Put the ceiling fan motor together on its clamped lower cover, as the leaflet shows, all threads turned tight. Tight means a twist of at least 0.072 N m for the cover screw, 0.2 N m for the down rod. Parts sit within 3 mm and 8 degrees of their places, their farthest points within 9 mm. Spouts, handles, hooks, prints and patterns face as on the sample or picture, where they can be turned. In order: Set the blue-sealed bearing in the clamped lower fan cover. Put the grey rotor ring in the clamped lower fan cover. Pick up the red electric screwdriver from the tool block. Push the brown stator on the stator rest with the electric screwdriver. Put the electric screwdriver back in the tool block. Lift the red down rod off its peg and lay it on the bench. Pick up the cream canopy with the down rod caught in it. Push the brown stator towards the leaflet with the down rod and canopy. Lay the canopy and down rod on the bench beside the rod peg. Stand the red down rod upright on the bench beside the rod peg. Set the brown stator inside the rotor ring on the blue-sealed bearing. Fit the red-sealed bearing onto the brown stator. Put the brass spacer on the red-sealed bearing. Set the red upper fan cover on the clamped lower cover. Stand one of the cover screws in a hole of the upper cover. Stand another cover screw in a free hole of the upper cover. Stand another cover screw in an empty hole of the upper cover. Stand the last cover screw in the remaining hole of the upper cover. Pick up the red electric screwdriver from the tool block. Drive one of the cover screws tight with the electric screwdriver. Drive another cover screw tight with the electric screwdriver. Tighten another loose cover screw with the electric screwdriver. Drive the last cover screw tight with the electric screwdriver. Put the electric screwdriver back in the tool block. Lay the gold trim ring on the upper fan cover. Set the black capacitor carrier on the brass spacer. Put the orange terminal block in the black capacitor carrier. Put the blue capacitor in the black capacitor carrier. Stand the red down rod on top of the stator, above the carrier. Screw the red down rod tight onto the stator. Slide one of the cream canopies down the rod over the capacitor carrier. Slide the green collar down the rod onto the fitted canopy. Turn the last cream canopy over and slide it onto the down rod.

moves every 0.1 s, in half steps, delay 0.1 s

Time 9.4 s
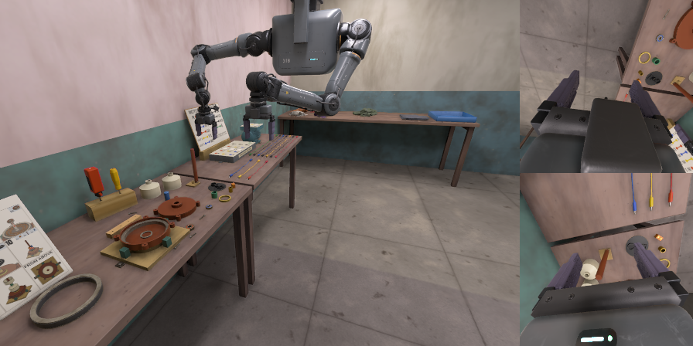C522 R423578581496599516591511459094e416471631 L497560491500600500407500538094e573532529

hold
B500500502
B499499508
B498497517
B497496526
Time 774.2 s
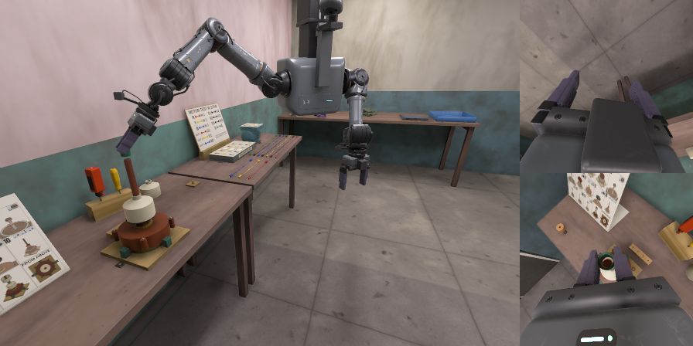C522 R388551432442574465447499585028e453462516 L591608473500600500407500463094e621583553

hold
R500500500
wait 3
R498508493508500488500
R497516489514500477500
R497514491514500477500
R497510495512500483500
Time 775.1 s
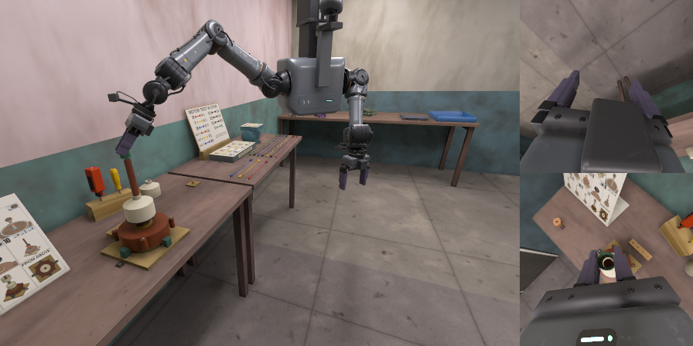C522 R387553430451582470448499585028e453467512 L591608473500600500407500463094e621583553

R504506501506500489500
R507504504501500498500
R505504504494500511500
R502502501487500521500
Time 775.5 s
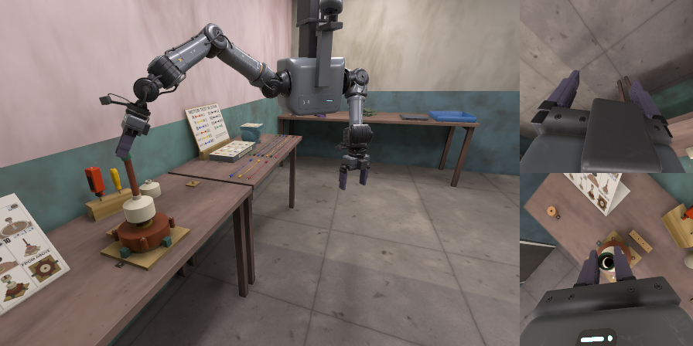C522 R388555430455585473447499585028e453467512 L591608473500600500407500463094e621583553

R502502501484500522500
R502504501488500517500
R503504499493500510500
R501500498
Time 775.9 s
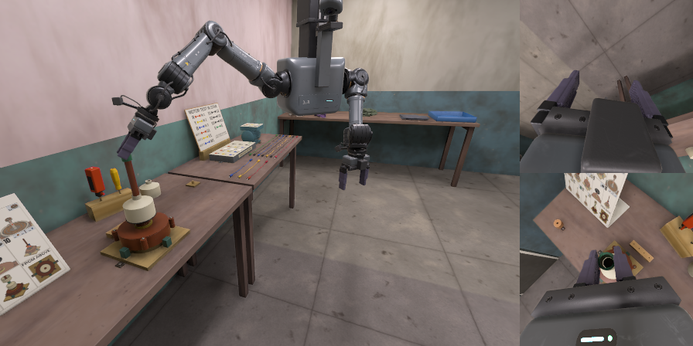C522 R388555431443575466448499585028e453465515 L591608473500600500407500463094e621583553

hold
hold
R501516498
R501532498e500514487
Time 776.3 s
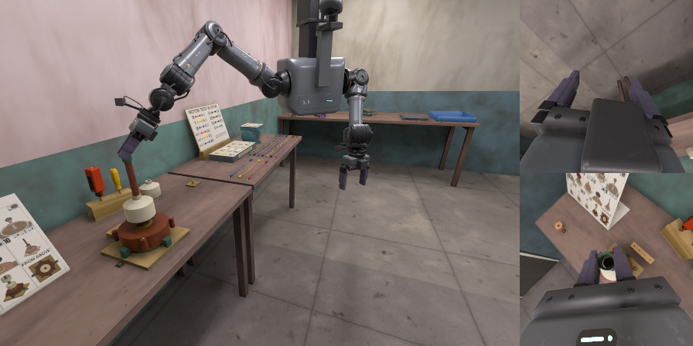C522 R388556431442574465448499585028e452466514 L591608473500600500407500463094e621583553

R503552499
R502566501
R502572501
R502572501
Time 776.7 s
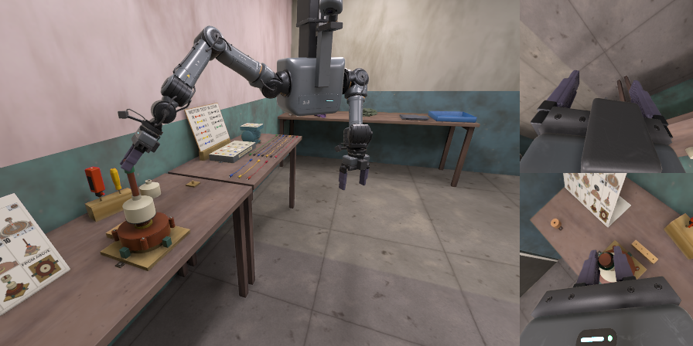C522 R388568430442574465448499585028e451472511 L591608473500600500407500463094e621583553

R502572501
R502572501
R502560501
R502546501
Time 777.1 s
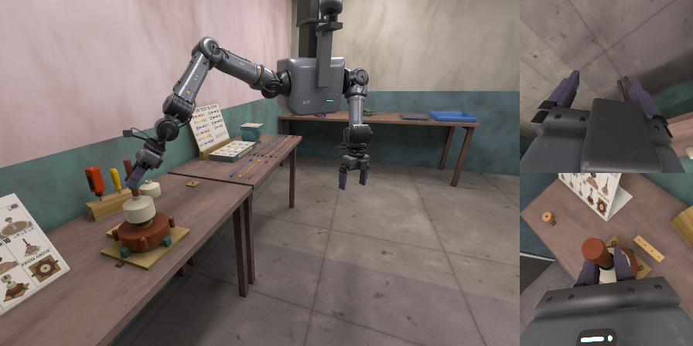C522 R388582431442574465448499585028e448481508 L591608473500600500407500463094e621583553

R503530499
R503520499
hold
hold
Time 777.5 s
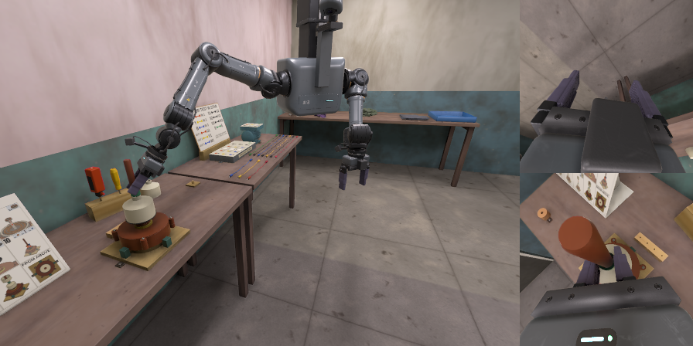C522 R388586431442574465448499585028e448484507 L591608473500600500407500463094e621583553

hold
R500500500500500500500
hold
hold
hold
R503500499500500500520
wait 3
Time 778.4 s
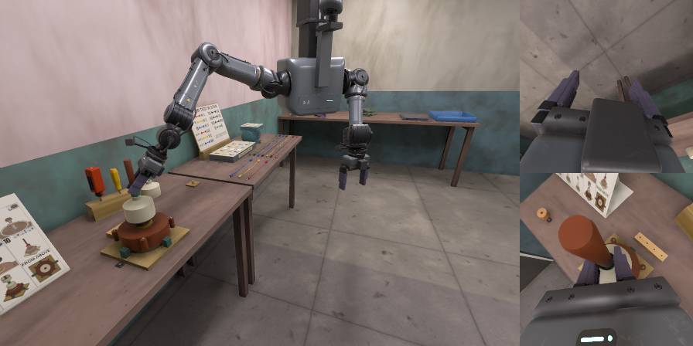C522 R388586431442574466448499585028e448484507 L591608473500600500407500463094e621583553

hold
hold
hold
hold
R505500504
